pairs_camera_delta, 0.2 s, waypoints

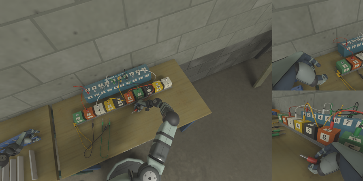R 4 154 1165, -48 73 49, -62 -67 39, 13, tips 14 22 105, 12 58 105, 5 36 62, -8 33 56. L -581 265 848, 55 10 83, 50 75 -42, 15, tips 13 -20 104, 13 -59 105, 5 -36 62, -8 -34 56. Base. Camera 1915, -6 -46 -89

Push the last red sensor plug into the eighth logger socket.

R: position x=+0 y=+1 z=+2 rotation rx=-0.1 ry=+0.0 rz=-0.1 grip=-7 thumb thumb_x=-1 thumb_y=+5 thumb_z=+0 index index_x=+0 index_y=-5 index_z=+0 middle middle_x=+0 middle_y=+0 middle_z=+0 ring ring_x=+0 ring_y=+0 ring_z=+0 | L: position x=+0 y=+0 z=+0 grip=+1 thumb thumb_x=+0 thumb_y=+0 thumb_z=+0 index index_x=+0 index_y=+0 index_z=+0 middle middle_x=+0 middle_y=+0 middle_z=+0 ring ring_x=+0 ring_y=+0 ring_z=+0 | base forward=+0 left=+0 turn_left=+0.0
